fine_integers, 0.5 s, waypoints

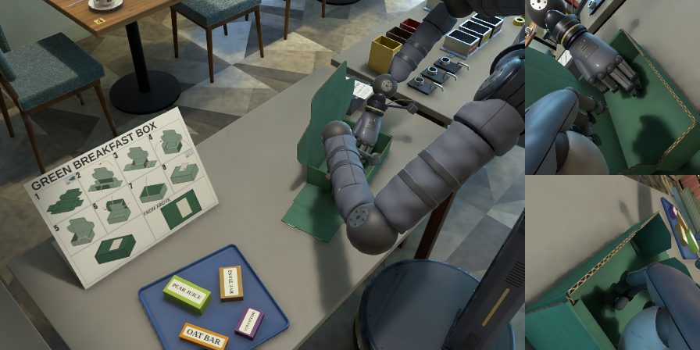R 412 -52 19, 22 11 -97, -33 95 3, 43, tips 15 18 124, 24 75 125, 6 77 125, -9 40 66, -21 39 60. L 414 111 117, 21 0 -98, -7 100 -2, 71, tips 15 12 123, 15 -106 124, 6 -44 75, -10 -40 66, -21 -39 59. Base. Camera 37 1020 1071, 39 -57 -72, -82 -57 0
41234,-5179,1867,-4744,28627,1000,4349,1535,1775,12410,2351,7521,12493,638,7727,12529,-949,4007,6612,-2149,3901,5954,41417,11107,11671,-997,29311,-119,7135,1547,1178,12313,1506,-10561,12370,584,-4351,7458,-968,-4011,6576,-2114,-3948,5912,0,0,0

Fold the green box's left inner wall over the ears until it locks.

41335,-5455,-194,-4756,28607,596,5660,1419,1420,12535,2653,9419,12592,635,7786,12545,-952,4017,6542,-2141,3894,5945,42465,18510,10570,137,30628,-962,3345,1557,-1508,10787,1565,-8056,11113,576,-4340,7432,-973,-4002,6576,-2088,-3952,5917,-1,0,4
